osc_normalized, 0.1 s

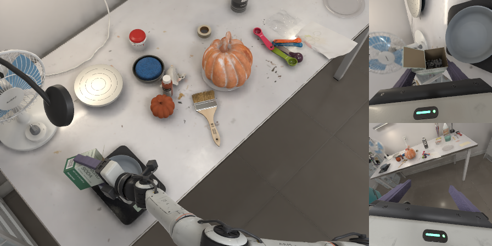R 356 -415 1044, 53 67 -51, 54 -74 -41, 128. L 325 894 887, 42 74 -53, -34 -41 -84, 86. Camera -72 596 1987, 45 2 -89, 3 -100 -1

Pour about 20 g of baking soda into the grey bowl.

[0.000, 0.000, 0.000, 0.000, 0.000, 0.000, -1.00, 0.006, 0.024, -0.014, 0.085, 0.015, -0.059, -0.27]
